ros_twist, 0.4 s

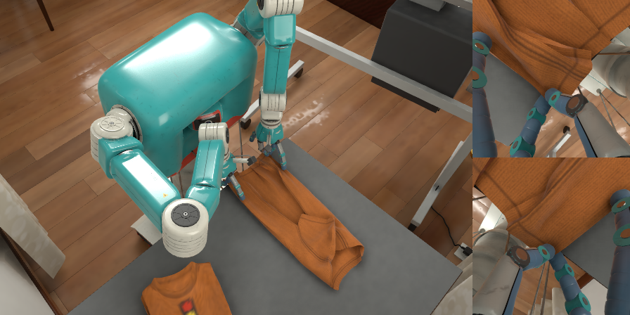R 241 -67 804, 10 8 -99, -17 -98 -10, 0, tips 0 -5 123, 75 0 122, 0 5 125, -84 0 118. L 267 95 803, 7 -11 -99, -18 -98 9, 0, tips 0 1 124, 75 0 122, 0 -7 125, -75 0 122. Base. Camera 703 -545 1841, -39 44 -81, 75 66 0

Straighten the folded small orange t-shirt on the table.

right_twist: {linear: {x: -0.025, y: 0.004, z: -0.013}, angular: {x: 0.00, y: 0.00, z: 0.00}}
right_gripper: {position: 0.000}
right_thumb: {thumb_x: 0.000, thumb_y: 0.000, thumb_z: 0.000}
right_index: {index_x: 0.000, index_y: 0.000, index_z: 0.000}
right_middle: {middle_x: 0.000, middle_y: 0.000, middle_z: 0.000}
right_ring: {ring_x: 0.000, ring_y: 0.000, ring_z: 0.000}
left_twist: {linear: {x: -0.030, y: 0.007, z: -0.013}, angular: {x: 0.00, y: 0.00, z: 0.00}}
left_gripper: {position: 0.000}
left_thumb: {thumb_x: 0.000, thumb_y: 0.000, thumb_z: 0.000}
left_index: {index_x: 0.000, index_y: 0.000, index_z: 0.000}
left_middle: {middle_x: 0.000, middle_y: 0.000, middle_z: 0.000}
left_ring: {ring_x: 0.000, ring_y: 0.000, ring_z: 0.000}
cmd_vel: {linear: {x: 0.000, y: 0.000}, angular: {z: 0.000}}
